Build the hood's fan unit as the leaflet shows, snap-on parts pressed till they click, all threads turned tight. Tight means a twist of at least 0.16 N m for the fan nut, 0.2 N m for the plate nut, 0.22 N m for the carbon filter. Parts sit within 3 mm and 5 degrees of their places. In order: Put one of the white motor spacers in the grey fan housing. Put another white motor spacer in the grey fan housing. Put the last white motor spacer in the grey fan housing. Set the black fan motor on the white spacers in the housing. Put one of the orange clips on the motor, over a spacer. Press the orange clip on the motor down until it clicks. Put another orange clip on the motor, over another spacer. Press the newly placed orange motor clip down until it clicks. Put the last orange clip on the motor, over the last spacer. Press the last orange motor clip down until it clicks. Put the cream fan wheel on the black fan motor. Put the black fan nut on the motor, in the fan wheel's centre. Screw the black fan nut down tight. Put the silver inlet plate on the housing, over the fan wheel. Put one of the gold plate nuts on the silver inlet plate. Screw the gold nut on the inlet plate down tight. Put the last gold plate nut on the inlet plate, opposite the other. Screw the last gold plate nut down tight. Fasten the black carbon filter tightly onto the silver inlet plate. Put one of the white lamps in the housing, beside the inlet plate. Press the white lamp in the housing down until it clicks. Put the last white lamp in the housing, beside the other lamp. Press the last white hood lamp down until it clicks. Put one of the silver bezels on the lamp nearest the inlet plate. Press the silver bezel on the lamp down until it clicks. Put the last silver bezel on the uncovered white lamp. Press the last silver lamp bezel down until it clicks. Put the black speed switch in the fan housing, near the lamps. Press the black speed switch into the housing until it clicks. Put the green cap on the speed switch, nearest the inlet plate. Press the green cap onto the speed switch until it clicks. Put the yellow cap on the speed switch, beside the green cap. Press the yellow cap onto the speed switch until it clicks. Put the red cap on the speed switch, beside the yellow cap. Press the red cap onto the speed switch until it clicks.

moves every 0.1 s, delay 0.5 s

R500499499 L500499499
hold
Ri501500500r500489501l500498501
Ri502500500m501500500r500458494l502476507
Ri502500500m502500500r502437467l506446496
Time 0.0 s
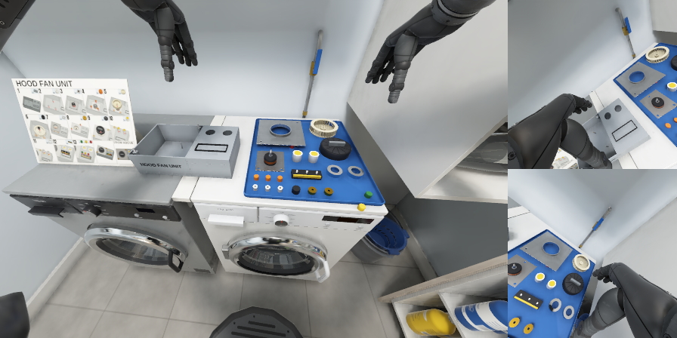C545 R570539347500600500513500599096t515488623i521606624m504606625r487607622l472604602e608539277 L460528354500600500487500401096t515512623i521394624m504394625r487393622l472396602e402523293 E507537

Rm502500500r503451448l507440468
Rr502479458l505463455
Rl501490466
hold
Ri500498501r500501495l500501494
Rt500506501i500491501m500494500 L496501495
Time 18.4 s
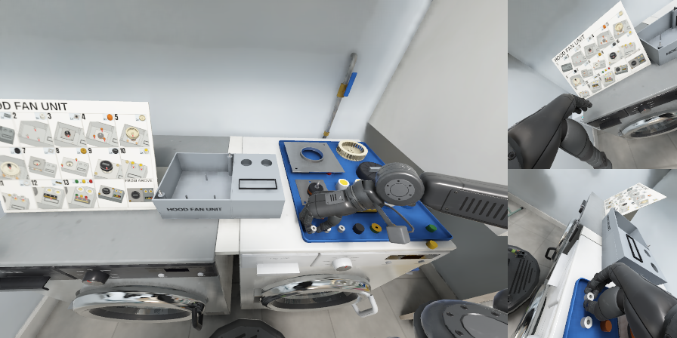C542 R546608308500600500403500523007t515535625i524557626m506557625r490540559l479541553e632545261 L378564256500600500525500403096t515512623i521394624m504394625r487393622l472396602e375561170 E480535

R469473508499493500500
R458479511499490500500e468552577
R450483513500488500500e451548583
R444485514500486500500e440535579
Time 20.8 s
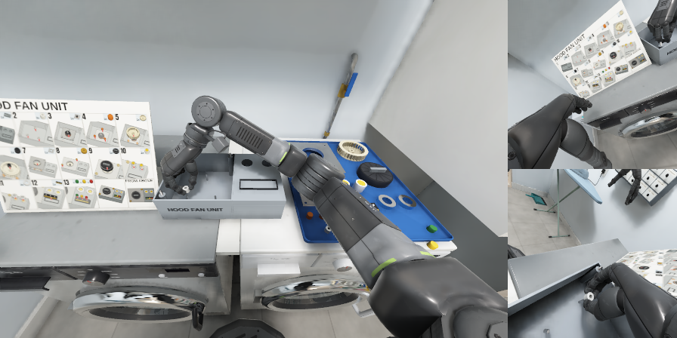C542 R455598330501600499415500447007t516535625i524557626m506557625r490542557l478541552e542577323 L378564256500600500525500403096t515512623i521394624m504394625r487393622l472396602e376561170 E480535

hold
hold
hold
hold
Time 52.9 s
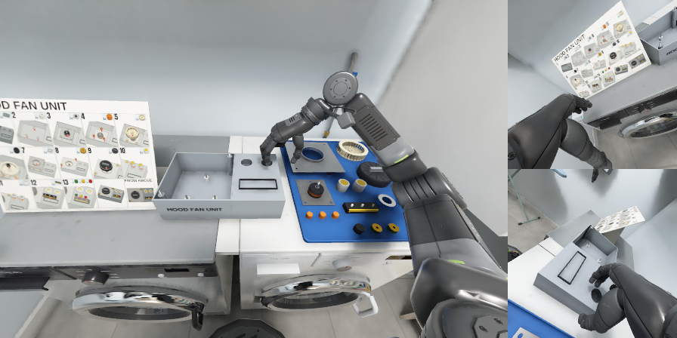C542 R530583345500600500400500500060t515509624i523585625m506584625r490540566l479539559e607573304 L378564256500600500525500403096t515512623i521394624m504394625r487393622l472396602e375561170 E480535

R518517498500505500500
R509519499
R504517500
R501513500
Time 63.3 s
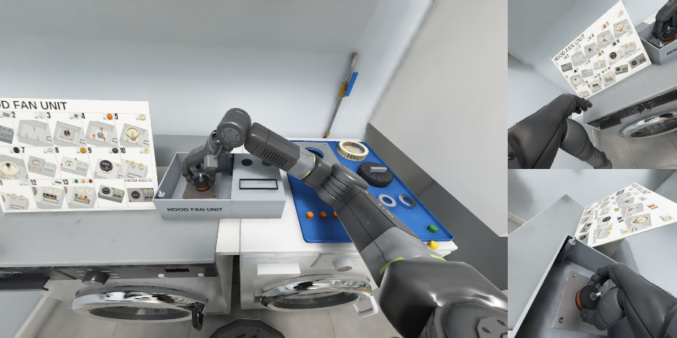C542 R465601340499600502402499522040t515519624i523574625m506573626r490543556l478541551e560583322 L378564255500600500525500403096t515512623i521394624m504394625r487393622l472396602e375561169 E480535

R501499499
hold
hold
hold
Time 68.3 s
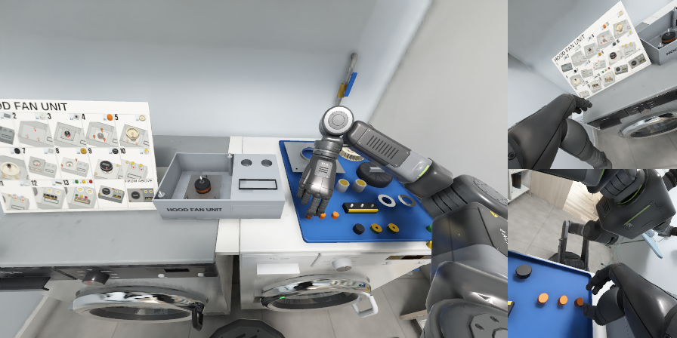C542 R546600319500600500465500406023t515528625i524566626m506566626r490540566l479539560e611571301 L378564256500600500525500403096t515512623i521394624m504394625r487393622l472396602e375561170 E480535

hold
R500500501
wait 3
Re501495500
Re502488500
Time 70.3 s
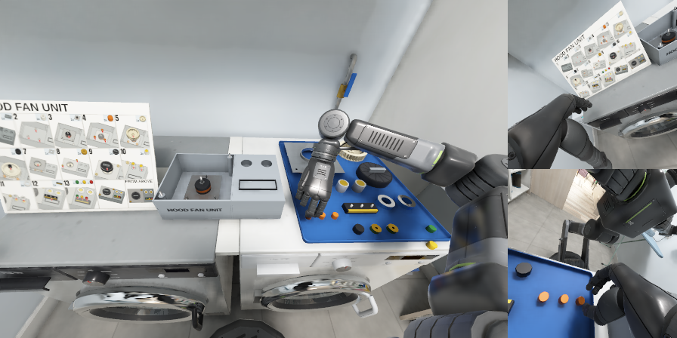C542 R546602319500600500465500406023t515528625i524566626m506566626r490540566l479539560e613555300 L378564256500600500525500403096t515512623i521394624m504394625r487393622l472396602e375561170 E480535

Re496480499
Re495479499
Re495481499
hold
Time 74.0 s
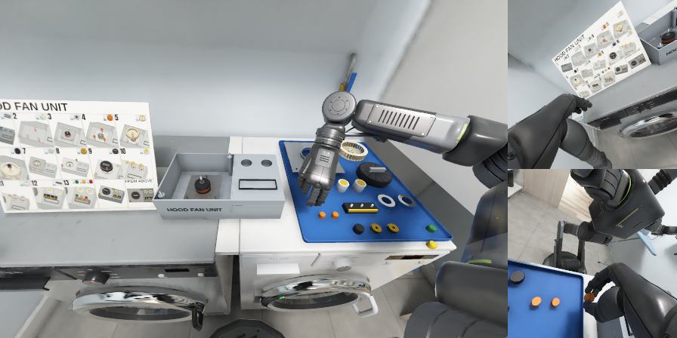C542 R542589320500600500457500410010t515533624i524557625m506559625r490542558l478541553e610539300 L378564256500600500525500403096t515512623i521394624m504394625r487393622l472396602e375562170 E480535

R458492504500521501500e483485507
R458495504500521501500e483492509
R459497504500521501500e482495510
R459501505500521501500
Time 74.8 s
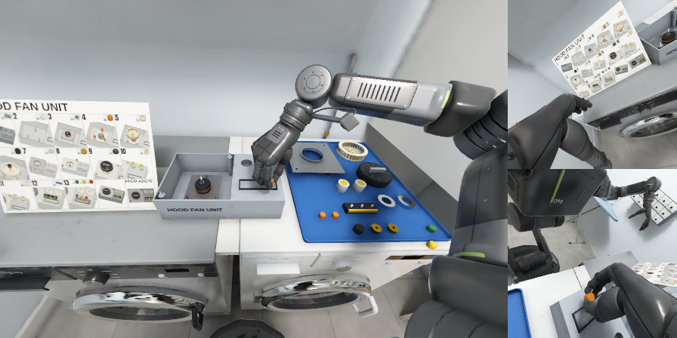C542 R510579323501600500417500444010t516533624i524557625m506559625r490542558l478541553e596529307 L378564256500600500525500403096t515512623i521394624m504394625r487393622l472396602e375562170 E480535

R460513505501520500500e465479504
R459516505501521500500e461477502
R460519505501521501500e459483503
R459520505501521501500e455483501
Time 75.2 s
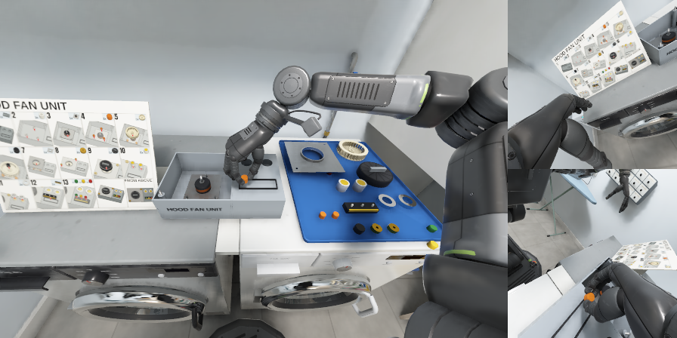C542 R494580325500600500405500469010t516533624i524557625m506559625r490542558l478541553e587525311 L378564256500600500525500403096t515512623i521394624m504394625r487393622l472396602e375562170 E480535

R459520505501521501500e451485499
R461520505501520500500e449487497
R465518504501518500500e453492497
R472516503501514501500e461497498
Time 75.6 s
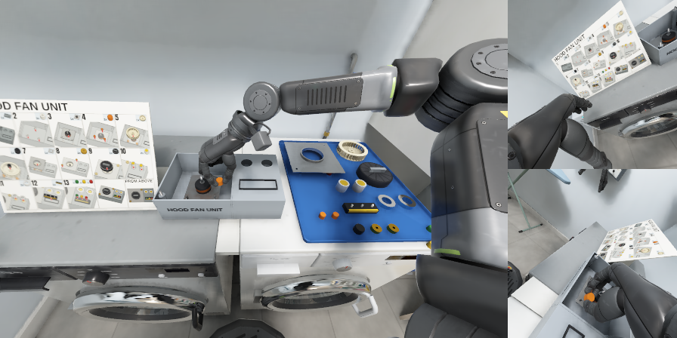C542 R478586327501600499400501496010t516533624i524557625m506559625r490542558l478541553e572517312 L378564256500600500525500403096t515512623i521394624m504394625r487393622l472396602e375562170 E480535

R482515502501510501500e474503501
R492513502e486508504
R498511501500502500500e494507504
R500509500e498507504
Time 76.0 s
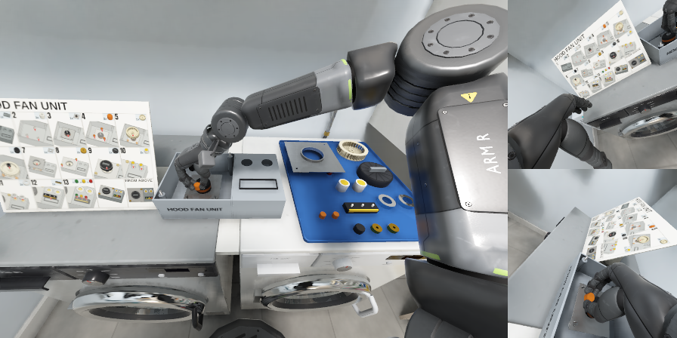C542 R462593329501600500403501523010t516533624i524557625m506559625r490542558l478541553e554513312 L378564256500600500525500403096t515512623i521394624m504394625r487393622l472396602e375562170 E480535

R501505500e500507504
R501502500e503508505
R501500500e503508505
Re502505503
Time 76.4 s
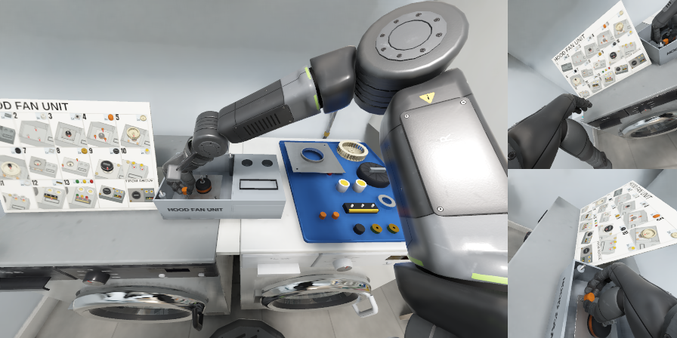C542 R455600330500600500406500534010t516533624i524557625m506559625r490542558l478541553e547515313 L378564256500600500525500403096t515512623i521394624m504394625r487393622l472396602e375562170 E480535

hold
hold
hold
hold
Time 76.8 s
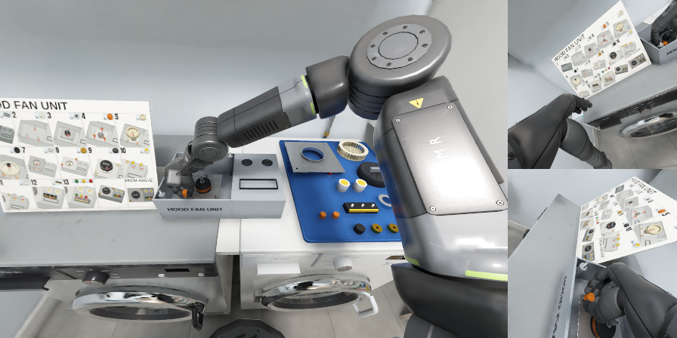C542 R455602329500600500406501534010t516533624i524557625m506559625r490542558l478541553e548518315 L378564256500600500525500403096t515512623i521394624m504394625r487393622l472396602e375562170 E480535

hold
hold
hold
R502499499
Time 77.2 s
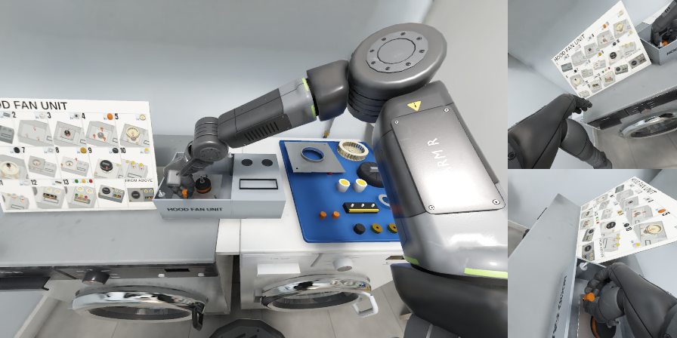C542 R455602329500600500406501534010t516533624i524557625m506559625r490542558l478541553e548519315 L378564256500600500525500403096t515512623i521394624m504394625r487393622l472396602e375562170 E480535

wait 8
R501500501
R500501501
R500503501e499505503
R501504500e500507504
Re502505503
R502501500
hold
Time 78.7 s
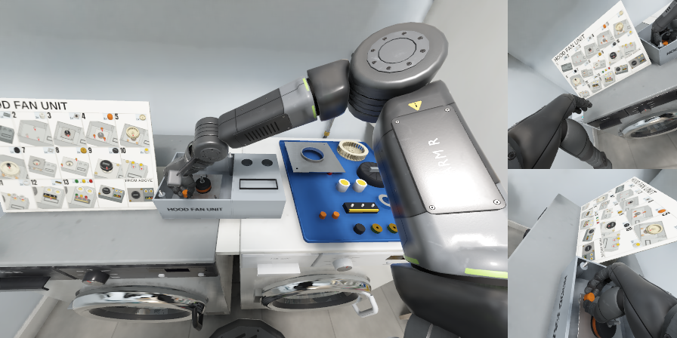C542 R455602330500600500406501534010t516533624i524557625m506559625r490542558l478541553e548519315 L378564256500600500525500403096t515512623i521394624m504394625r487393622l472396602e375562170 E480535

hold
R501502499t501512497i498494498m500495498
R501505499t501511497
Rt500503499i500498499m500498499
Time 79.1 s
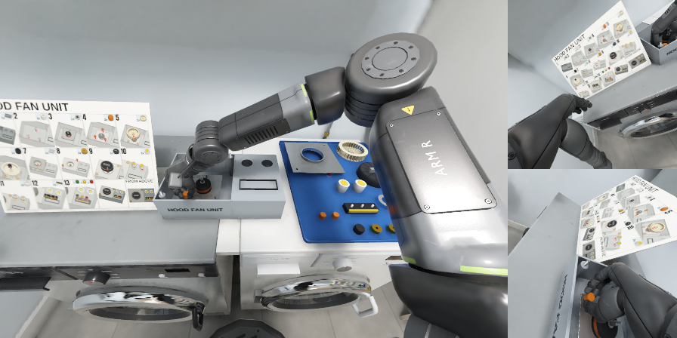C542 R455604330500600500406500534010t516534624i524557625m506559625r490542558l478541553e549521317 L378564256500600500525500403096t515512623i521394624m504394625r487393622l472396602e375562170 E480535

Rt500499500i501501500m500501500
Rt500498500i500502500m500501500
Rt500498500i500502500m500502500
R501499500t500497500i500502500m500502500
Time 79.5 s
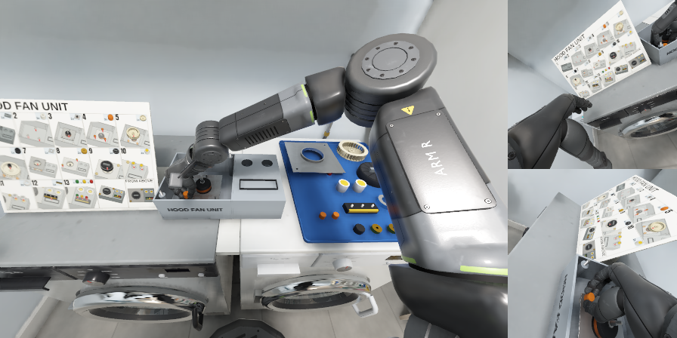C542 R455604330500600500406501535009t516534624i524557625m506559625r490542558l478541553e548521317 L378564256500600500525500403096t515512623i521394624m504394625r487393622l472396602e375562170 E480535

Ri500502500m500502500
Rt501500500i500503500r500500501l500500501
R501498500t500501500i500503500m500501500r500500502l500499503
R501494500l501499504
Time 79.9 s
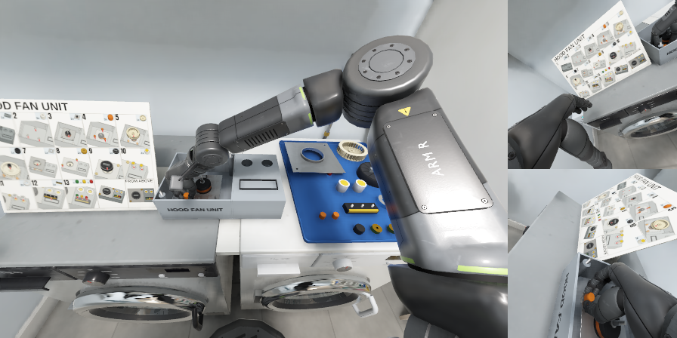C542 R455605330501600500406501534014t515532624i524559625m506561625r490542558l478541553e548522317 L378564256500600500525500403096t515512623i521394624m504394625r487393622l472396602e375562170 E480535

R501489500t499503500i499497500m500497500r500498507l501498506
R500488501t499505500i499495500m500495500l501499504
R500491501i500494500m500495500
R500495501t500504500i500494500m500495500
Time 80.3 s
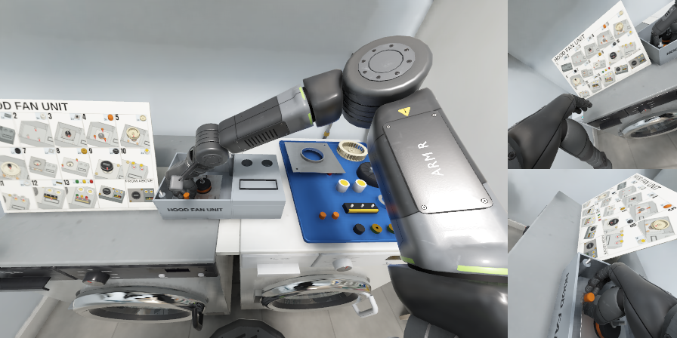C542 R455605330500600500406501534018t516530624i524562625m506563625r490542558l478541553e548522317 L378564256500600500525500403096t515512623i521394624m504394625r487393622l472396602e375562170 E480535

Rt500504500i500494500m500495500
Rt500504500i500494500m500495500
Rt500504500m500495500
Rt500504500m500496500
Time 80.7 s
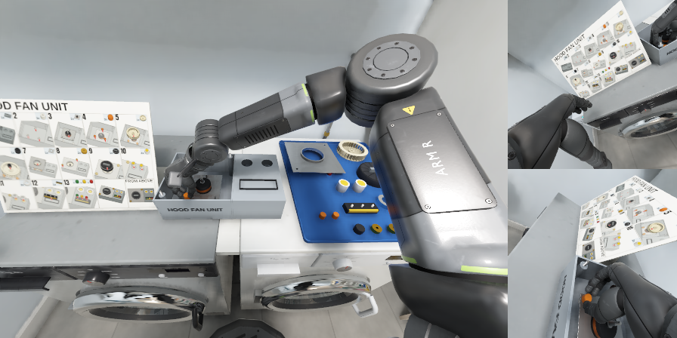C542 R455602330500600500406501534011t515534624i524559626m506560625r490540565l479539559e549521317 L378564256500600500525500403096t515512623i521394624m504394625r487393622l472396602e375562170 E480535

Rt500501499i499498499m500499499
R501500500t501507497i499495498m499496498r500500499l500500499
R501501500t501514495i498493497m499493497r500500497l500500497
R501504500m499493497l501500497
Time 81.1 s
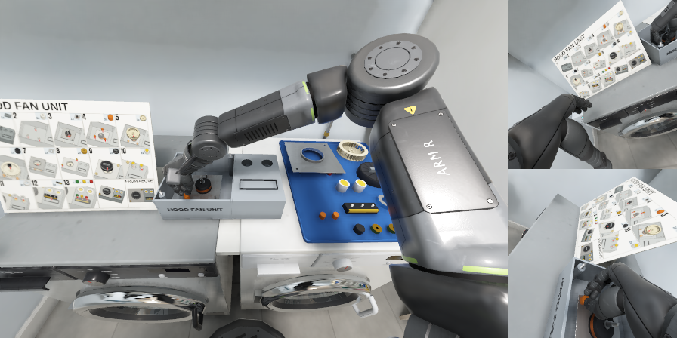C542 R455601330500600500406500534000t515539624i524552626m506553625r490540566l479539559e549521317 L378564256500600500525500403096t515512623i521394624m504394625r487393622l472396602e375562170 E480535

R501506499t501504499i499498499m500498499r500500497l501501497
R501508499t501502500m500499500r500500497l501501498
R501510499t501506498i499496499m500497499l500501498
R501512500500500500500t501508498m500497499r500501498
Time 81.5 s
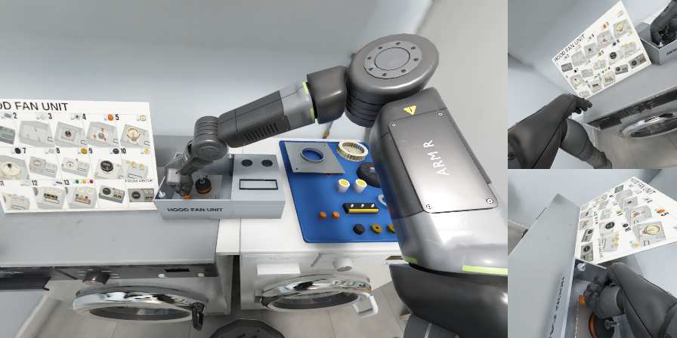C542 R455602330500600500406501534000t515542623i524550625m506550625r490540564l479539558e549521317 L378564256500600500525500403096t515512623i521394624m504394625r487393622l472396602e375562170 E480535

R501513500t501509496i499495498m500497498
Rt502510497r500501499l500500499
R501512500t502511496i498495498m500496498r500501499
R501508500t502512496i498494498m500495498l500501499
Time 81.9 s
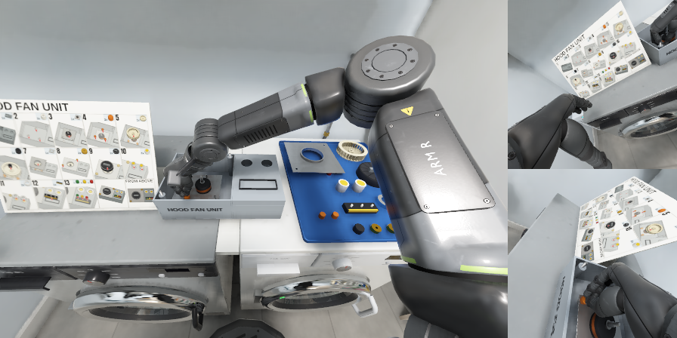C542 R454603331500600500406500535000t515542624i524550625m506549624r490540561l479540555e548522317 L378564256500600500525500403096t515512623i521394624m504394625r487393622l472396602e375562171 E480535

R501503500m500495497
R502499500t502506497i499499498m500499498r500500501l500500501
R503496499t501496500i501509501m500508500r500498503l501498503
Rt500488501i501512500m500513501r500499507l500499503
R502495499t500487501i500511500
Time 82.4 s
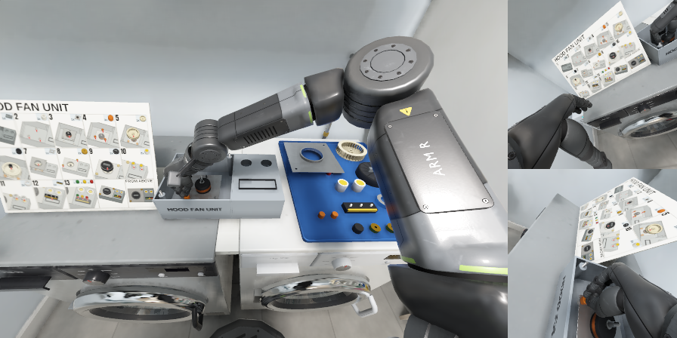C542 R454603331500600501406499535000t514543623i523550625m506549624r490541559l478540554e548522318 L378564256500600500525500403096t515512623i521394624m504394625r487393622l472396602e375562171 E480535

Rt500491501m500507501l500500502
R501499500
R501504500l500500502e495499499
R501508500
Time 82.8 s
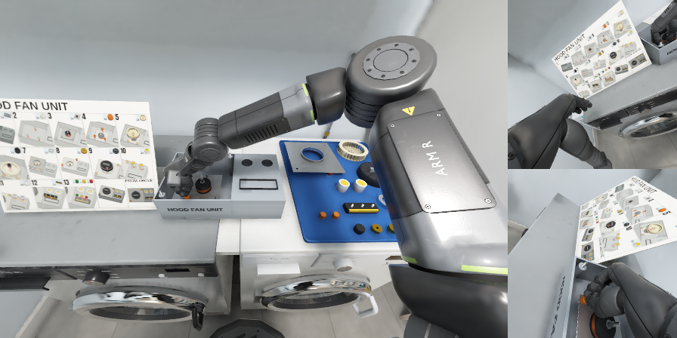C542 R455602330500600500406500535000t515542623i524554625m507554624r490540561l479540555e550521317 L378564256500600500525500403096t515512623i521394624m504394625r487393622l472396602e375562170 E480535

R501509500
R501509500
R501506500l501499501
hold
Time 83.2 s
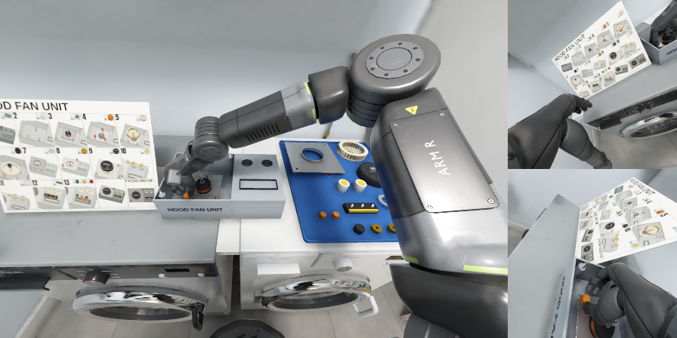C542 R455602330500600500406500535019t515530624i523563625m507564626r490540566l478540558e549521317 L378564256500600500525500403096t515512623i521394624m504394625r487393622l472396602e375562170 E480535

R501499499
Rt500503500i500498500m500497500
Rt500505500i500496500m500494500
Rt500505500
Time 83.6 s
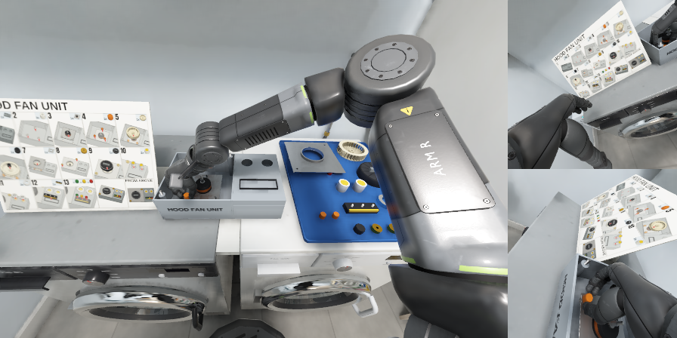C542 R455605330500600500406500535019t515530624i523563625m507564626r490540566l478540559e548522317 L378564256500600500525500403096t515512623i521394624m504394625r487393622l472396602e375562170 E480535

Rt499500500i500496500m500494500
Ri500495500m500499499
Rt500506498i500499499m499497498
Rt501514496i499497498m499494497r500500498l500501498
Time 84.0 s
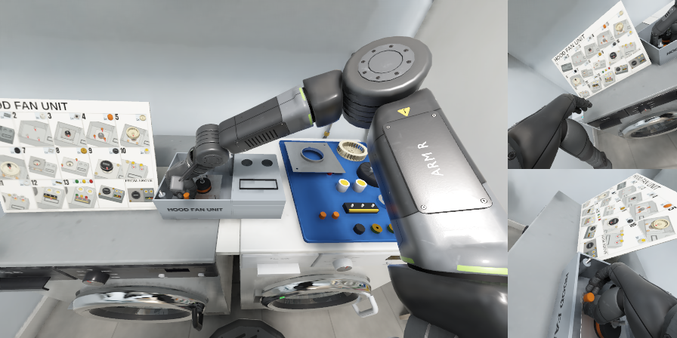C542 R455605330500600500406500535016t515531624i523562625m507562626r490540566l479539560e548522317 L378564256500600500525500403096t515512623i521394624m504394625r487393622l472396602e375562170 E480535

Rt502516495i499497498m499493497r500500497l501500497
Ri499495499m500493497l501500497
R501497500r500500497l501500497
R500495500t501513496i499495498r500500497
Rr500500497l500500498
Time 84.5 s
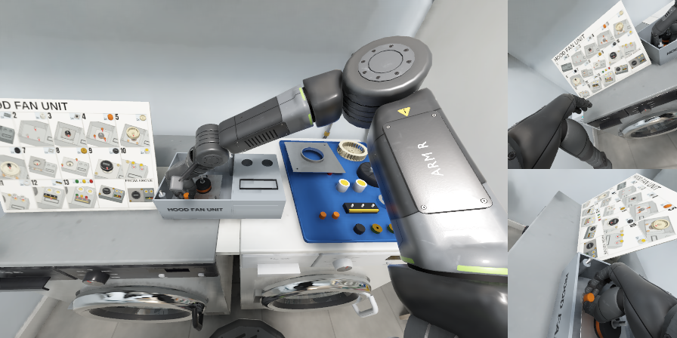C542 R455606330500600500406500535011t515533624i524559625m506559626r490540566l479539559e548522317 L378564256500600500525500403096t515512623i521394624m504394625r487393622l472396602e375562170 E480535

Rt501514496i499495498m499492497r500500497l500500498
R501495500t502516495i499494498m499491496l500500498
Rt502518494i499493498r499501497l500501498
R501496500t502519493m500491495
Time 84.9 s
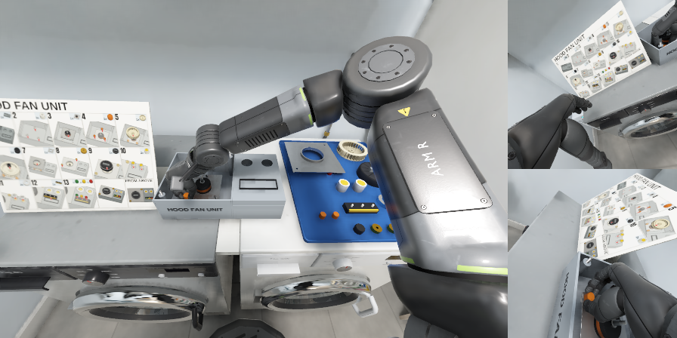C542 R455605330500600500406500535010t515534624i524558625m506559626r491540561l480539555e548522317 L378564256500600500525500403096t515512623i521394624m504394625r487393622l472396602e375562170 E480535

Rt501509497i499496499m500495498r500500499
R500497500t499500500i499500500m500500501r501499501l500499501
R500498500t500499500i500501500m500501500
Rt500499500i500502500m500502500r500500501
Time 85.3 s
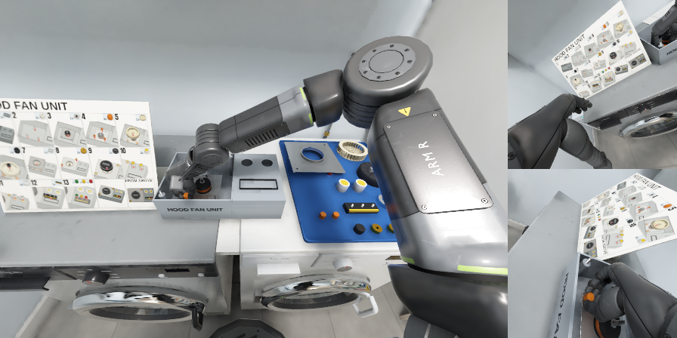C542 R455605330500600500406500535009t516534624i524558625m506558626r490541558l479540552e548522317 L378564256500600500525500403096t515512623i521394624m504394625r487393622l472396602e375562170 E480535

R502500499t500499499i500503499m500503499
Rt500499500i500503500m500503500
Rt500498500i500502500m500503500
Rm500503500r500500501l501500501
Ri500501500r500500502l500500502
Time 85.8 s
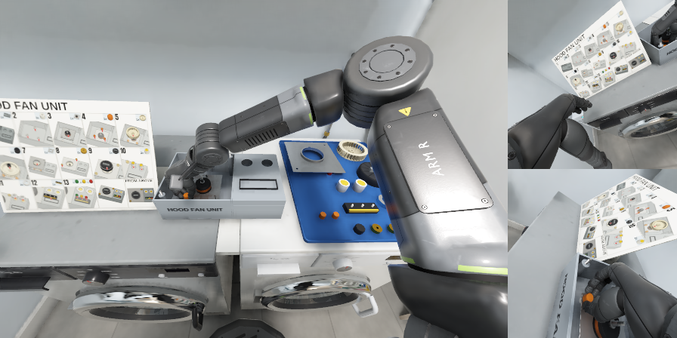C542 R455605330500600500406500535014t515531625i524559625m506559626r491540559l479539553e548522317 L378564256500600500525500403096t515512623i521394624m504394625r487393622l472396602e375562170 E480535

R501498500
R501491500r500500502l500500503
R502482499i500501501r500500502l500500503
R505474499l500500503
R510472498t500499500i500502500m500501500r500500502e513488494
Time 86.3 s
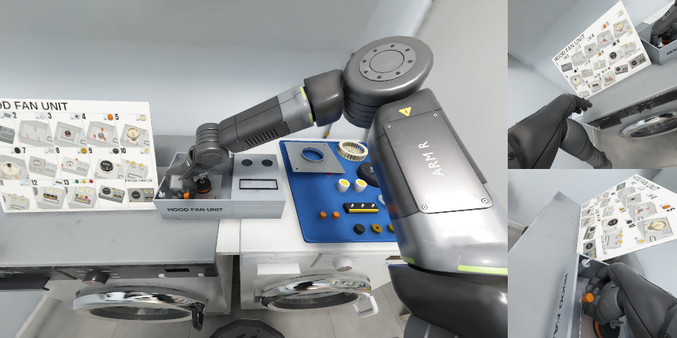C542 R455605330500600500406500535020t515529625i524563625m506564626r491540560l479539554e548522317 L378564256500600500525500403096t515512623i521394624m504394625r487393622l472396602e375562170 E480535

R519475498l500500502
R528479497r499500502
R540483496r499500502
R549483495e549493489
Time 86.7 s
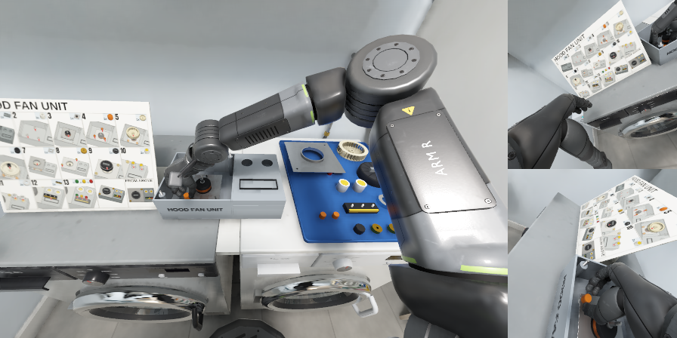C542 R455601330500600500406500535021t515529625i524564626m506565626r491540562l478539557e551520316 L378564256500600500525500403096t515512623i521394624m504394625r487393622l472396602e375562170 E480535

R555482494l501500500
R557482493
R558485493
R559487494
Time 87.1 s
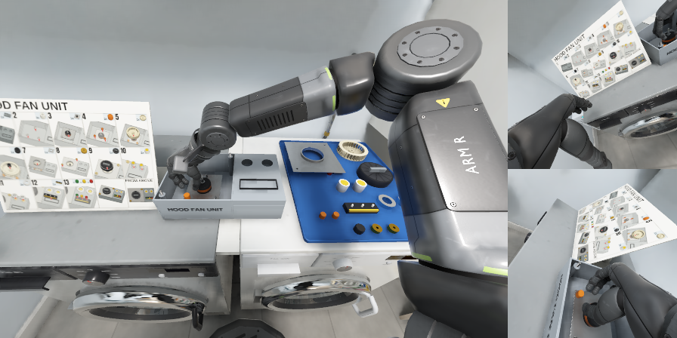C542 R463592329500600500406500535023t515528625i524565625m506566626r490540564l478539559e562516314 L378564256500600500525500403096t515512623i521394624m504394625r487393622l472396602e375562170 E480535

R559490494
R560493494
R560498494
R561502495e553547470
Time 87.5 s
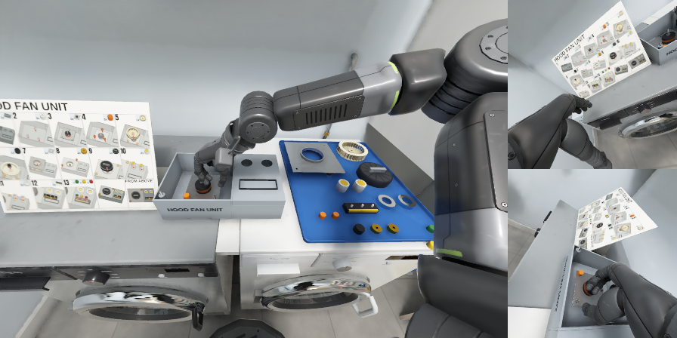C542 R483586327499600500406499535023t515528625i524566625m506566626r490540565l479539560e585517308 L378564256500600500525500403096t515512623i521394624m504394625r487393622l472396602e375562170 E480535

R560506495500501499500e548551467
R560509495
R560512495
R558515495
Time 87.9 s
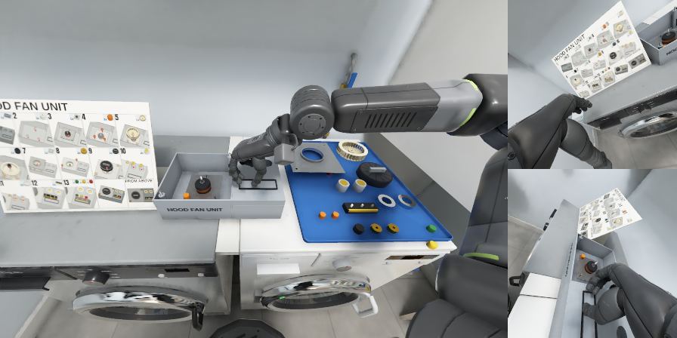C542 R506582324499600500406499535023t515528625i524566625m506566626r490540565l479539560e608528298 L378564256500600500525500403096t515512623i521394624m504394625r487393622l472396602e375562170 E480535

R556515495
R553515495
R544515496
R533516498e504529475
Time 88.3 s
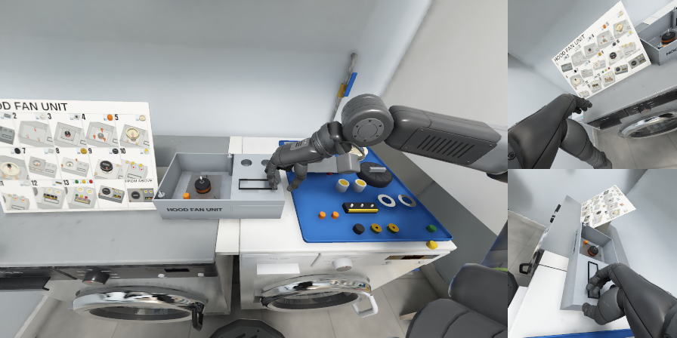C542 R528585322499600501407499536023t515528625i524566625m506566626r490540565l479539560e625548283 L378564256500600500525500403096t515512623i521394624m504394625r487393622l472396602e375562170 E480535

R520518500e502520483
R511520501e501514488
R505518501
R502516500
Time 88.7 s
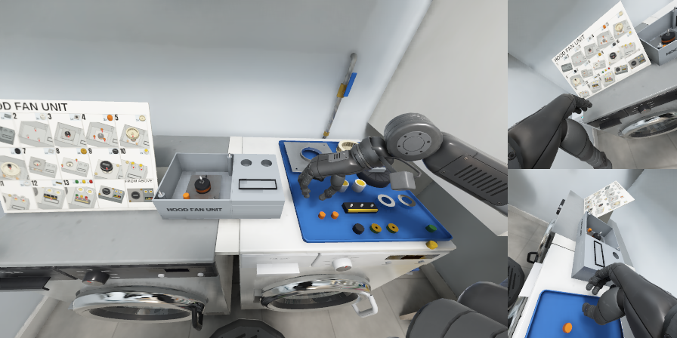C542 R551591320499600501406499535023t515528625i524566625m506566626r490540565l479539560e631567267 L378564256500600500525500403096t515512623i521394624m504394625r487393622l472396602e374562170 E480535

R500510500
R500506501
hold
R500501501
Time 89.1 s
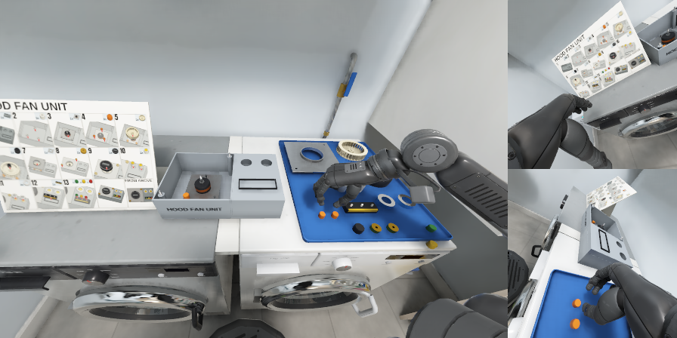C542 R556597319500600500406499535023t515528625i524566625m506566626r490540565l479539560e632573261 L378564256500600500525500403096t515512623i521394624m504394625r487393622l472396602e374562170 E480535

hold
hold
hold
hold
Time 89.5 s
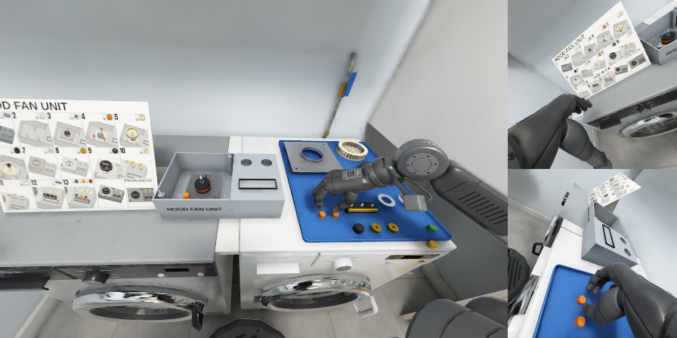C542 R557601319500600500406500535023t515528625i524566625m506566626r490540565l479539560e632573260 L378564256500600500525500403096t515512623i521394624m504394625r487393622l472396602e375562170 E480535

hold
R499500502
hold
R499500501
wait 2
R499505501
R498510501
